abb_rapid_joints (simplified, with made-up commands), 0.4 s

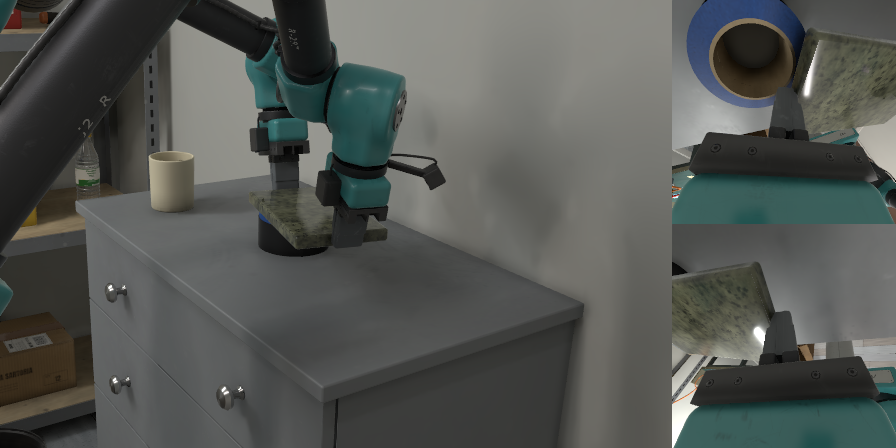R joints -13 36 105 -15 36 52, 628 -147 951, 11 21 -97, -46 -86 -24, 0. L joints -17 54 70 -6 65 -6, 727 59 955, -10 -21 -97, -45 -86 23, 0. Camera -162 -776 1299, 73 60 -31, 64 -76 4
T_ROB_R: MoveAbsJ [-12.9,35.6,104.8,-15.3,36.1,51.9], v10, fine, tool0;
T_ROB_R: g_MoveTo 0.0;
T_ROB_L: MoveAbsJ [-17.0,53.5,69.6,-6.5,64.7,-6.3], v10, fine, tool0;
T_ROB_L: g_MoveTo 0.0;

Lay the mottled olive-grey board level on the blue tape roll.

T_ROB_R: MoveAbsJ [-17.8,43.4,92.7,-13.1,39.7,54.3], v300, fine, tool0;
T_ROB_L: MoveAbsJ [-11.6,58.2,56.1,-5.6,73.2,-13.0], v300, fine, tool0;
